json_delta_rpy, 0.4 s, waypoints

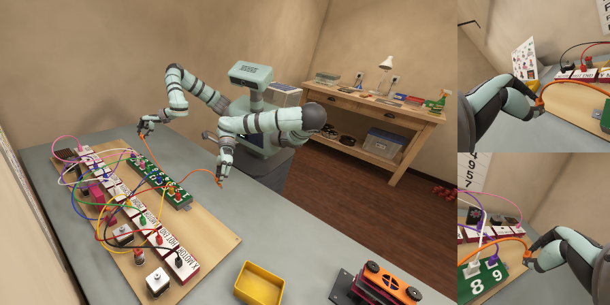R 624 -237 128, 39 -12 -91, 43 -86 29, 4, tips 13 27 104, 15 50 105, 5 38 52. L 586 193 127, 41 12 -90, -46 -83 -32, 5, tips 12 -26 104, 13 -50 105, 6 -38 53. Base. Camera 1003 548 565, -67 -53 -51, -67 73 12

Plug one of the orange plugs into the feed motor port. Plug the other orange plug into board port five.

{"right": {"position": {"x": 10.9, "y": -2.5, "z": 23.2}, "rotation": {"roll": 16.0, "pitch": -12.4, "yaw": -15.5}, "grip": 0.00, "thumb": {"thumb_x": 1.7, "thumb_y": 13.9, "thumb_z": -4.5}, "index": {"index_x": 1.1, "index_y": -14.1, "index_z": -5.2}, "middle": {"middle_x": 0.0, "middle_y": 0.0, "middle_z": -0.1}}, "left": {"position": {"x": -5.1, "y": -45.7, "z": 24.3}, "rotation": {"roll": -17.3, "pitch": -10.8, "yaw": 16.5}, "grip": 0.00, "thumb": {"thumb_x": 1.9, "thumb_y": -13.8, "thumb_z": -4.6}, "index": {"index_x": 2.4, "index_y": 14.2, "index_z": -5.1}, "middle": {"middle_x": -0.1, "middle_y": 0.5, "middle_z": 0.2}}, "base": {"forward": 0.2, "left": -0.1, "turn_left": 0.0}}
